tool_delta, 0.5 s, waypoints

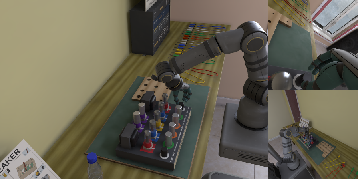R 167 682 920, 0 100 0, 82 0 57, 27, tips 13 20 105, 18 59 105, 3 59 106. Base. Camera 781, -3 55 83, 100 5 0

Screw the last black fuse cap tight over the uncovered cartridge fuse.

R500497500499500351501t500499500i500500500m500500500 B500500500
